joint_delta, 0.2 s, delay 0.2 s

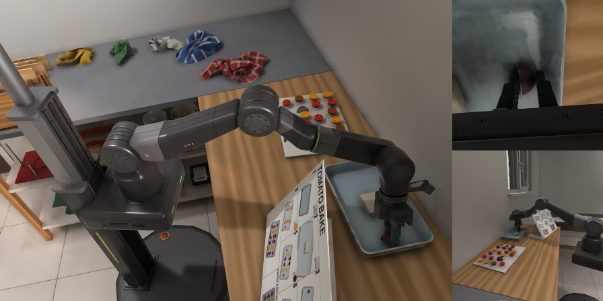R joints 2 78 29 -20 69 -10, 828 -156 27, 9 -33 -94, 24 -91 34, 22. Torso joints 531. Base. Camera 540 -705 938, -17 69 -71, 99 11 -13

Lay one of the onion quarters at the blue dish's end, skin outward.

R498500502500498502515 B500500500
